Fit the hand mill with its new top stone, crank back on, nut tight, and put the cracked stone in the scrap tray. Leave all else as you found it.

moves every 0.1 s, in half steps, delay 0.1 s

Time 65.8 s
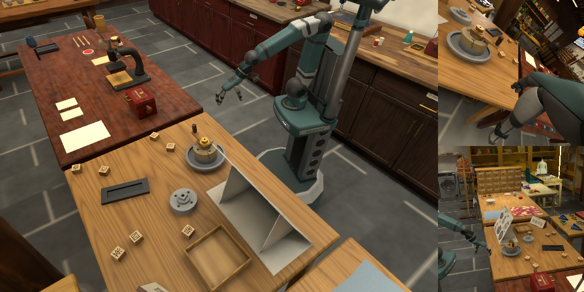C545 R511709542500600499404500473096t515488623i521606624m504606625e617626577

hold
R500498500
R500494500e500494500
R500486500e500486500
R500480500e500478500
R500474500e500472500
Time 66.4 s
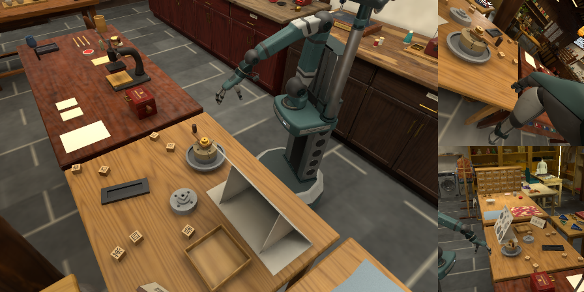C545 R511707542500600499404500473096t515488623i521606624m504606625e617624577

R500468500e500466500
R500460500e500460500
R500454500e502458501
R500448500e504458500
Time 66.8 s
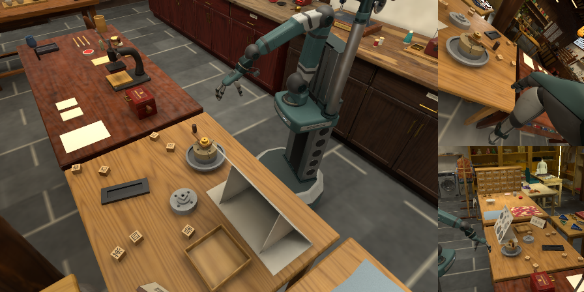C545 R511700542500600499404500473096t515488623i521606624m504606625e617616577

R500450500e504458500
R500452500e502458501
R499458502e500458500
R499458502e500458500
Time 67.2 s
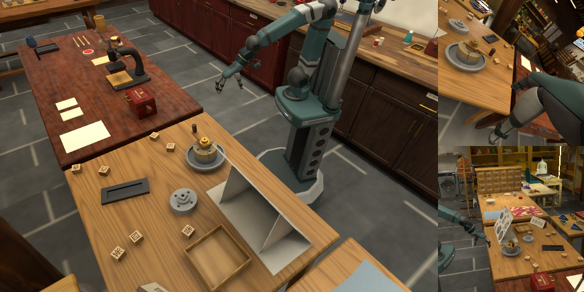C545 R511689542500600499404500473096t515488623i521606624m504606625e618608577

R500458500e500458500
R500460500e498458499
R500460500e500458500
R500456500e500458500
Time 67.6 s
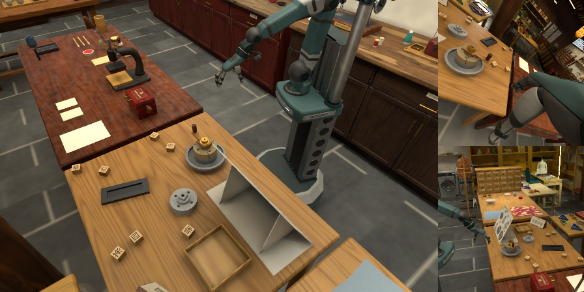C545 R511681543500600499404500473096t515488623i521606624m504606625e618599577

R500458500e500458500
R500460500e498458499
R500462500e498458499
R500456500e500458500
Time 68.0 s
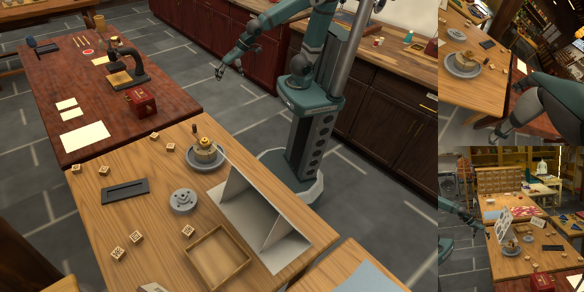C545 R511672542500600499404500473096t515488623i521606624m504606625e618590577

R500456500e500458500
R500458500e500458500
R500460500e500458500
R500458500e500458500
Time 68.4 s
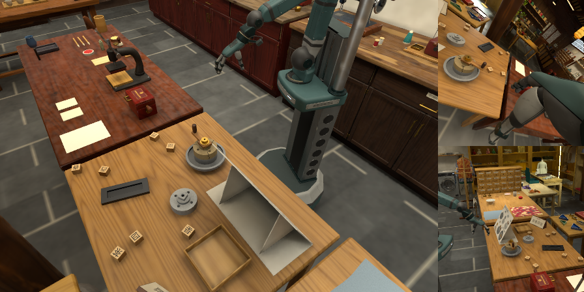C545 R511663542500600499404500473096t515488623i521606624m504606625e618581577

R500458500e500458500
R500458500e500458500
R500460500e500458500
R500460500e498458499
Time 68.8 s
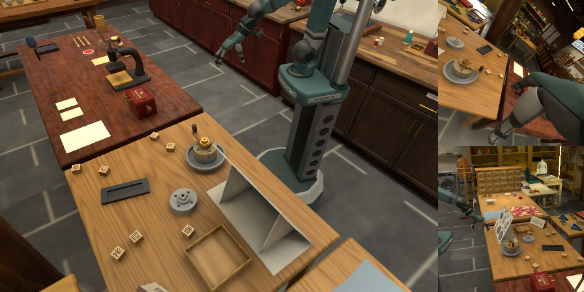C545 R511654542500600499404500473096t515488623i521606624m504606625e618572577

R500456500e500458500
R500456500e500458500
R500458500e500458500
R500458500e500458500
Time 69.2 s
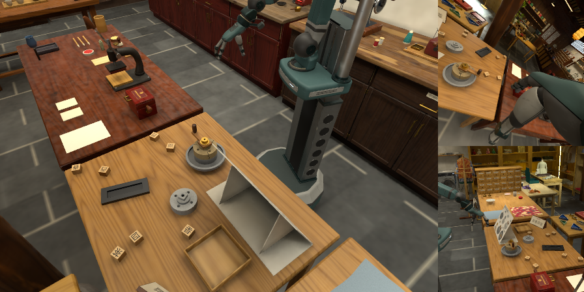C545 R511646542500600499404500473096t515488623i521606624m504606625e618564577

R499458502e500458500
R499458502e500458500
R500460500e498458499
R500460500e500458500
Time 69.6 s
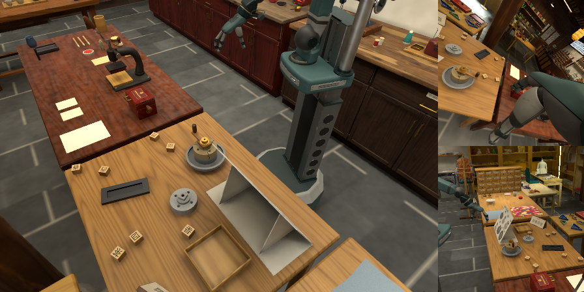C545 R511637543500600499404500473096t515488623i521606624m504606625e618555577

R500458500e500458500
R500456500e500458500
R500458500e500458500
R500458500e500458500
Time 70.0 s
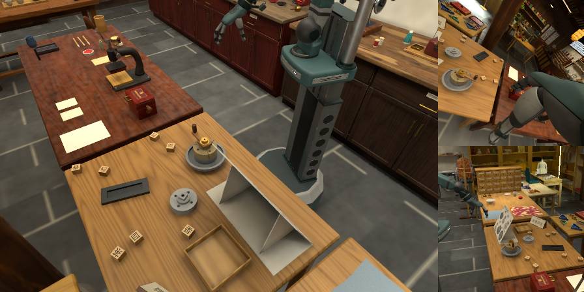C545 R511628542500600499404500473096t515488623i521606624m504606625e618546577

R500458500e500458500
R500458500e500458500
R500460500e500458500
R500460500e500458500
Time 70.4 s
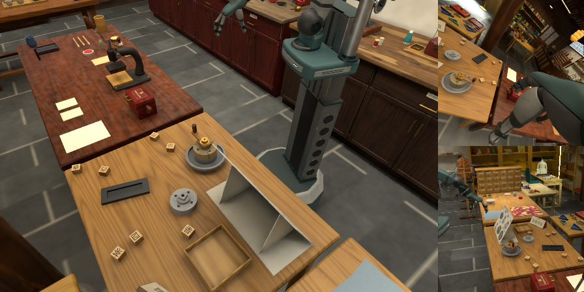C545 R511619542500600499404500473096t515488623i521606624m504606625e618537577

R500460500e498458499
R500466500e497456498
R500472500e496460500
R500480500e498472499
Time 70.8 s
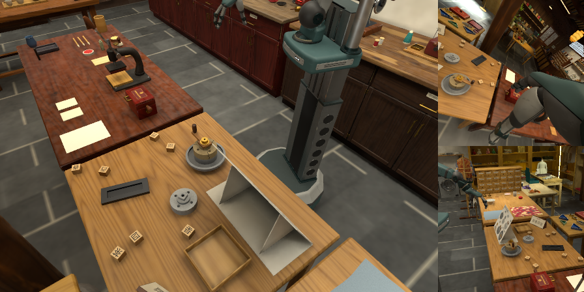C545 R511612542500600499404500473096t515488623i521606624m504606625e617528577

R500486500e500486500
hold
hold
hold
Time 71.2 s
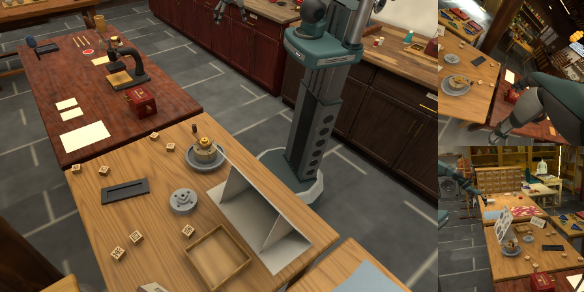C545 R511609542500600499404500473096t515488623i521606624m504606625e617527577

B500500502
B502500508
B505500519
B508500531
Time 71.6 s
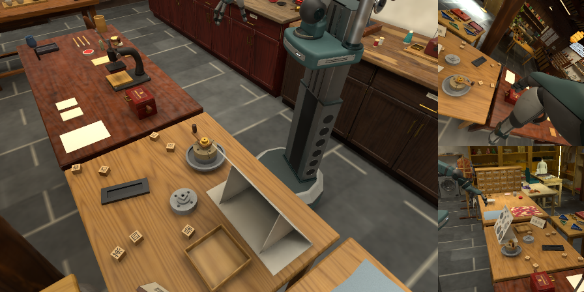C545 R511609540500600499404500471096t515488623i521606624m504606625e616527577

B511500542
B513501551
R501500498 B515501561
B517501567
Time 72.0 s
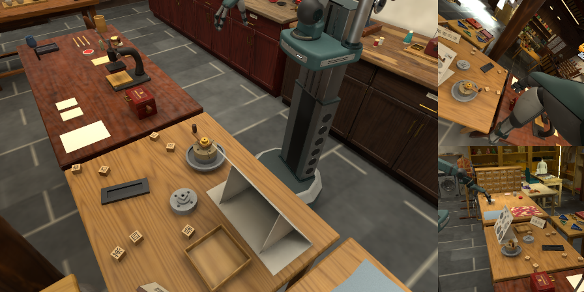C545 R512609523500600499409500458096t515488623i521606624m504606625e611527575

B519501573
B520501578
B521502582
B521502582
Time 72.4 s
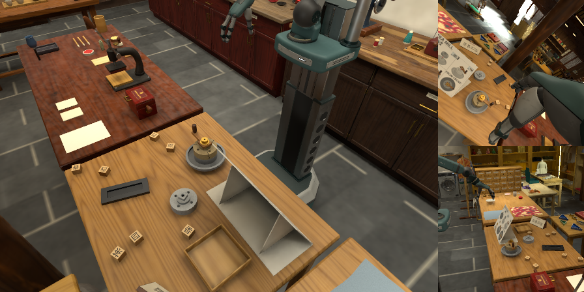C545 R519609498501600499421500439096t515488623i521606624m504606625e604527571

B521502581
B520502578
B519501575
B518501570
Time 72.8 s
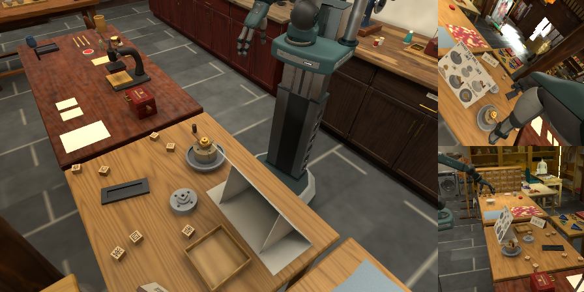C545 R531609475501600500437500422096t515488623i521606624m504606625e598527565

B517501564
B514501556
B511501545
B509501534
